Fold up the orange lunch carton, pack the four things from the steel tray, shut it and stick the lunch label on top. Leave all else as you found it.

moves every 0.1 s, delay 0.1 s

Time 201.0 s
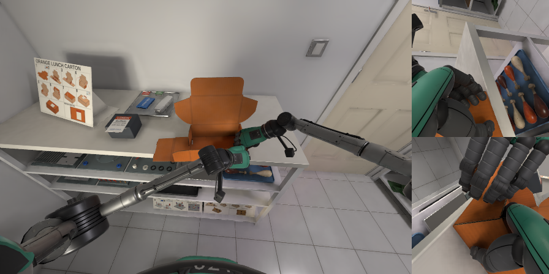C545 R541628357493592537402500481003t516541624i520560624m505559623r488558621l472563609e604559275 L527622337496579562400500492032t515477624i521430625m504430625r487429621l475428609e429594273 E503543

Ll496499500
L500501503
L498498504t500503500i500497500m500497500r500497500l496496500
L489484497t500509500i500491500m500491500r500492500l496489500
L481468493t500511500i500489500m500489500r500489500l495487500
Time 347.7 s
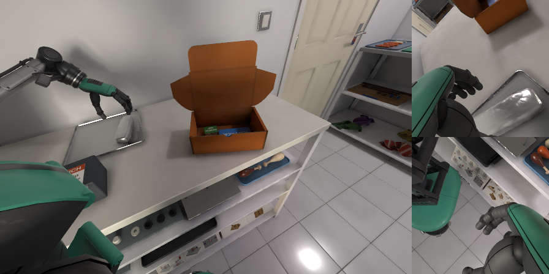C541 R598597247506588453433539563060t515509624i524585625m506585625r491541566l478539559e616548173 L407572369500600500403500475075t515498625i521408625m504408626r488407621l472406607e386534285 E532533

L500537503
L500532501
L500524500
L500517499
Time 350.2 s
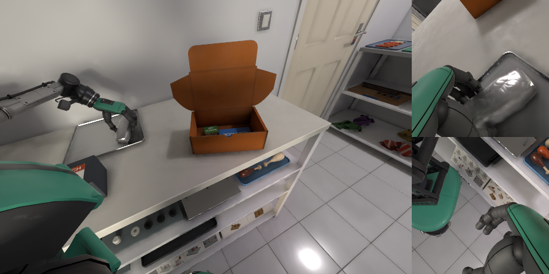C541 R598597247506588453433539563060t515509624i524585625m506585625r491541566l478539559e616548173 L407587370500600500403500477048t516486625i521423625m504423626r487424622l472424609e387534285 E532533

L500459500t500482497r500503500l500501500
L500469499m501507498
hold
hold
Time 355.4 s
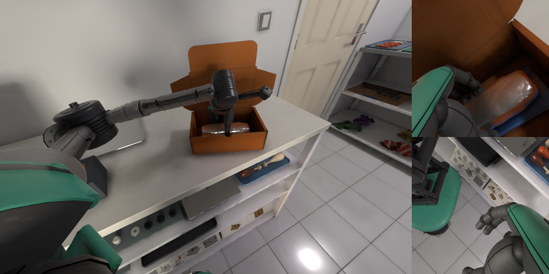C541 R598597247506588453433539563060t515509624i524585625m506585625r491541566l478539559e616548173 L510585354500600500502500400057t516492625i521420626m504420626r488420622l473422609e426548318 E532533

Lt499503500
hold
Li500499500
Lt500499500
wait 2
L500480499
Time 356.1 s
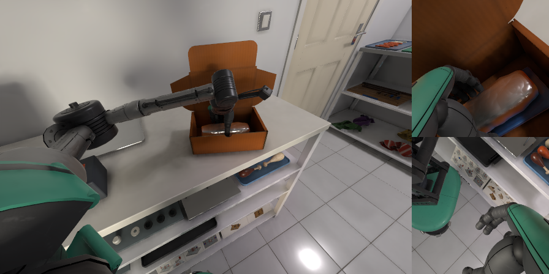C541 R598597247506588453433539563060t515509624i524585625m506585625r491541566l478539559e616548173 L510585354500600500502500400067t515494625i521412626m504413626r488412621l473412609e426548318 E532533

L500460498501501500500i500502500m500503500r500503500l500503500
L503454494503505500500t500494500i500507500m500508500r500508500l500505500
L506460490504509500500t500490500i500511500m500507500r500510500l500505500
L507469488506513499500i500505500m500505500r500505500l500505500e497488500
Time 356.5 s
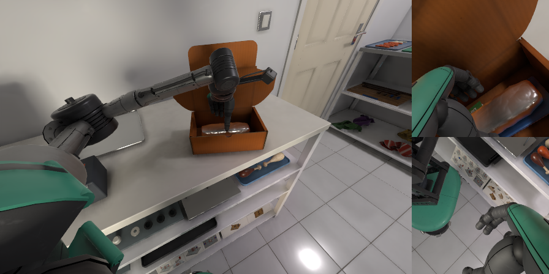C541 R598597247506588453433539563060t515509624i524585625m506585625r491541566l478539559e616548173 L511570353500600503498503400059t515491625i521417626m504418626r488418622l473417609e427544319 E532533

L508478488507515499500t500498500i500505500m500504500r500504500l500504500
L508483489506515499500t500497500
L507485490505514499500t500499499m500501499
L504491493503509499500t501491498i500505499m500502499
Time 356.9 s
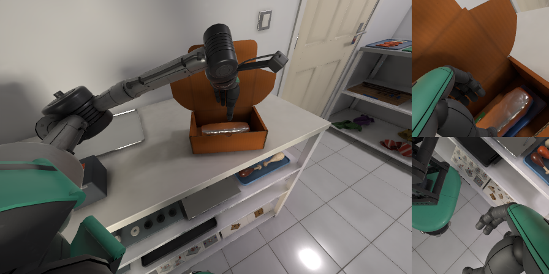C541 R598597247506588453433539563060t515509624i524585625m506585625r491541566l478539559e616548173 L514561349502599511479511403048t515486625i521423626m504423626r488423622l473421609e426541319 E532533

Lt500499500i500501500m500501500
Li500499500
hold
hold
Lt500499500
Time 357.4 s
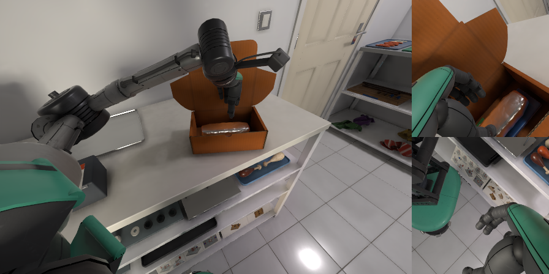C541 R598597247506588453433539563060t515509624i524585625m506585625r491541566l478539559e616548173 L515559347504599513472514405045t515483625i521424625m504424625r488423622l473421609e424540318 E532533

R500497500 L500496500t500499500
R500490500e498496499 L500489499501500500500e504503499
R500482499e496490499 L500480499e506502497
R500475499e495486499 L499474499e507496495
R499473499e496486501 L499473498e508494495
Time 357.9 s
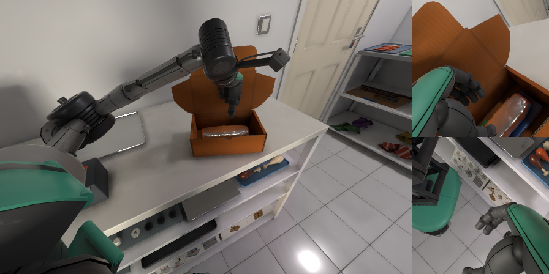C540 R599596248506588453433539563060t515509624i524585625m506585625r491541566l478539559e616550174 L516558348504599514472515405044t515483625i521424625m504424625r488423622l473421609e427545319 E532533

R499474500e496486501 L500475499500500500500e508493495
R500477500e496487501 L501478501e507492495
R501479500e496488501 L501480502e507493495
R500482500e496489501 L500482501e508495494
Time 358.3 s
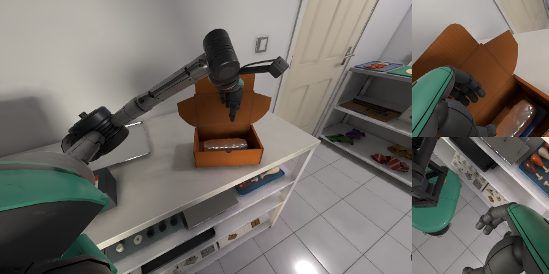C538 R602597252506588453433539563060t515509624i524585625m506585625r491541566l478539559e616556179 L519559353504599514471515405044t515483625i521424625m504424625r488423622l473421609e434554321 E532533

R500487500e495490501 L500488500e506497493
Re496496501 Le506504494
hold
hold
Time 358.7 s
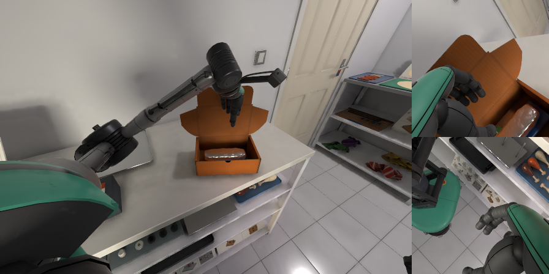C537 R604600254506588453433539563060t515509624i524585625m506585625r491541566l478539559e616561182 L520562355504599514471515405044t515483625i521424625m504424625r488423622l473421609e437561322 E532533

L501499501500500500500
hold
B500500501
B500498507
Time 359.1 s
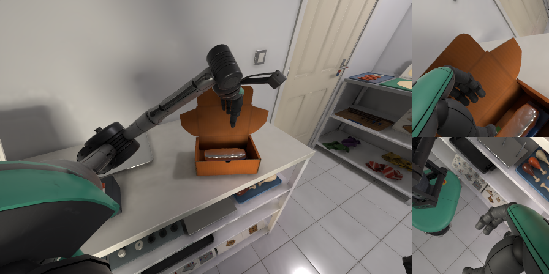C537 R603600254506588453433539563060t515509624i524585625m506585625r491541566l478539559e616561182 L520562355504599514472514405044t515483625i521424625m504424625r488423622l473421609e438562321 E532533

B501495520
B503491534
B505488546
B505485557
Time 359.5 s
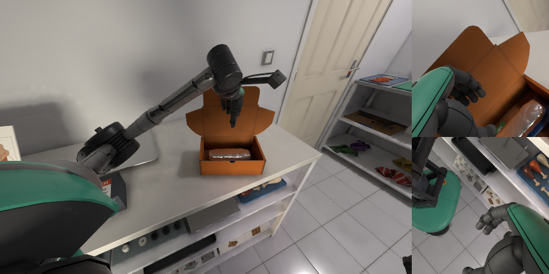C537 R604600254507588453433539563060t515509624i524585625m506585625r491541566l478539559e618561184 L520562355504599514472514405044t515483625i521424625m504424625r488423622l473421609e437562320 E532533

B506482566
B507481572
B507481575
R500500501 B507481575
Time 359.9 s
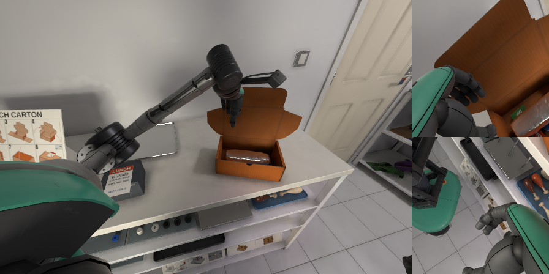C537 R603600254506588453433539563060t515509624i524585625m506585625r491541566l478539559e618561185 L520562355504599514472514405044t515483625i521424625m504424625r488423622l473421609e436562320 E532533

B507481572
B506483566
B505485556
B504488545
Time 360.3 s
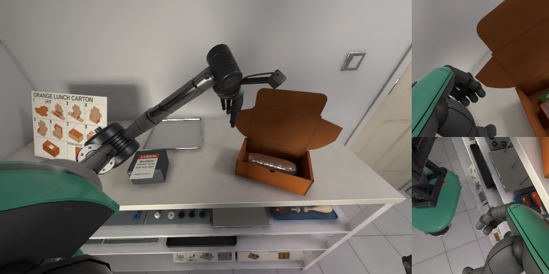C537 R603600254506588453433539563060t515509624i524585625m506585625r491541566l478539559e616561182 L520562355504599514471514405044t515483625i521424625m504424625r488423622l473421609e437562321 E532533

B502492532
B501496518
hold
hold
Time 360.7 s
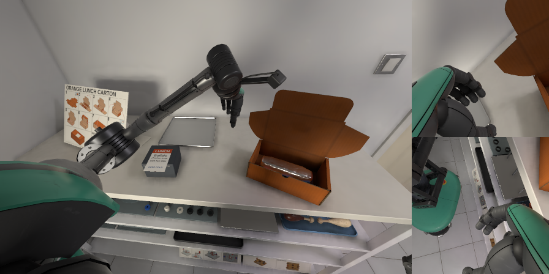C537 R603600254506588453433539563060t515509624i524585625m506585625r491541566l478539559e616561182 L520562355504599514471514405044t515483625i521424625m504424625r488423622l473421609e438562322 E532533

hold
hold
E498500
E481500
